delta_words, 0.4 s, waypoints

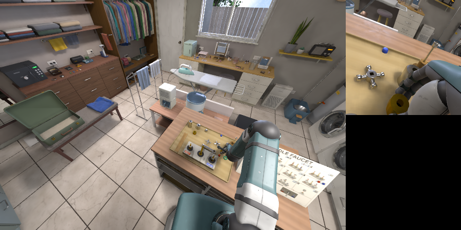R 426 913 466, -19 95 23, 76 0 65, 32, tips 15 22 125, 24 69 126, 6 69 126. Base. Camera 941, 0 71 70, 100 0 0

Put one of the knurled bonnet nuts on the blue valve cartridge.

R right 0 tipaway 0 close 17t500508499i500495499m500495499 B500500500
